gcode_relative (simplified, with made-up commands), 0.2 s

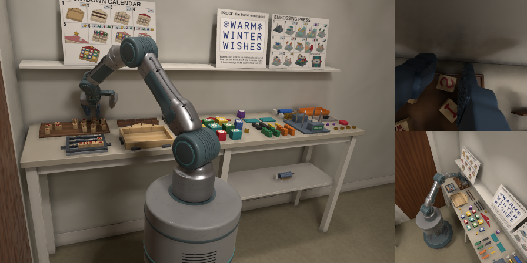R 669 399 54, 60 -2 -80, -2 -100 0, 31. Base. Camera -867 211 609, 90 -21 -38, -19 -98 9

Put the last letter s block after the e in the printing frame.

G91 G1 X-0.1 Y0.0 Z-11.2 A0.5 B0.5 C0.0 S31.0
